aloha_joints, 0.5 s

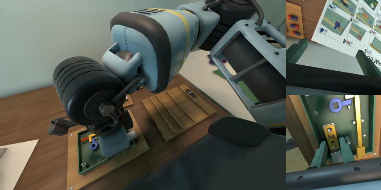R joints 147 16 -94 124 -72 81 17, 340 -15 40, 0 0 -100, 100 -2 0, 28. L joints 170 60 -75 114 -66 114 -120, 397 300 317, 41 0 -91, 0 100 0, 110. Torso joints 259. Base. Head -27 48. Camera 228 -36 338, 60 -31 -74, -45 -89 0
[2.966, 1.044, -1.307, 1.981, -1.160, 1.995, -2.090, 1.00, 2.558, 0.287, -1.637, 2.169, -1.261, 1.405, 0.292, 0.26, 0.259, 0.000, 0.000, 0.000, -0.472, 0.830]

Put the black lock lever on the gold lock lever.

[2.967, 1.042, -1.307, 1.981, -1.160, 1.995, -2.089, 1.00, 2.594, 0.323, -1.584, 2.160, -1.192, 1.453, 0.260, 0.26, 0.259, 0.000, 0.000, 0.000, -0.470, 0.829]
